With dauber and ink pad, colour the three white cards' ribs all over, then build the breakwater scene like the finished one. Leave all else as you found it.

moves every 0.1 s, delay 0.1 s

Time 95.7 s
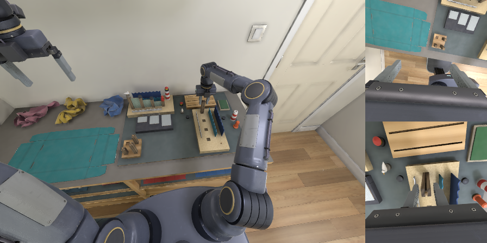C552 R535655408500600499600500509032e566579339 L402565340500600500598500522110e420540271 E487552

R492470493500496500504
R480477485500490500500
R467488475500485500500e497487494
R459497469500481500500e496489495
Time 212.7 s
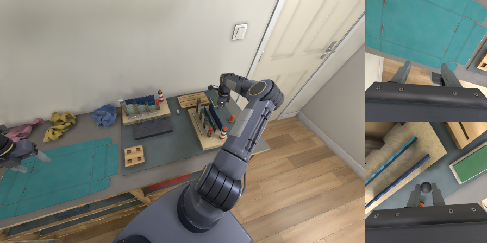C551 R562668414500600500530500595023e573580343 L357636303500600500587500550067e389555235 E464551

R465459485500507500500
R459467483500509501500
R456472481500510501500
R456475480499509500500
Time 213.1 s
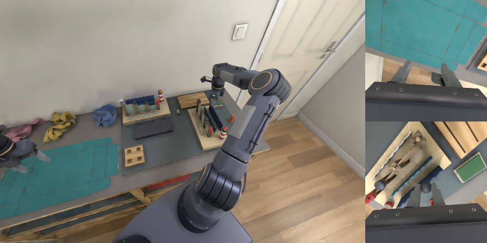C551 R545650407500600501543499590023e566564336 L357636303500600500587500550067e390555235 E464551

R460482482499508500500
R466492485500507500500
R480504491500505501500
R491511495
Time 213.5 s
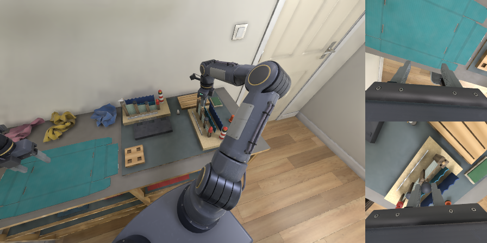C551 R531646402501600500551499586023e562560334 L357636303500600500587500550067e390555235 E464551

R498510498
R500504499
hold
hold
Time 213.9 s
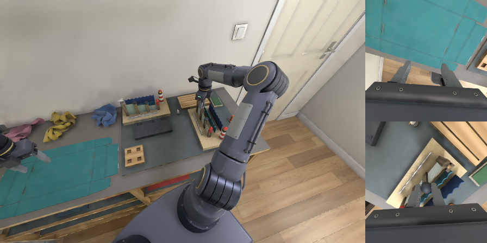C551 R530649401500600500552500585023e562560335 L357636303500600500587500550067e390555235 E464551

hold
R502500498
R503501497
R504502497
R505502497
R504503497
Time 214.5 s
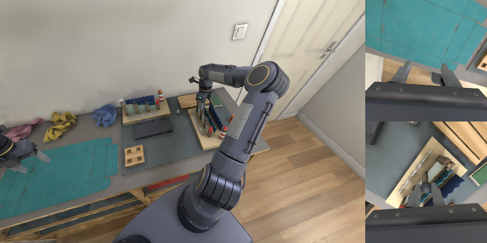C551 R531650401500600500552500586023e562560335 L357636303500600500587500550067e390555235 E464551

R503503497e504503501
R501503498
R501504499
R500505499
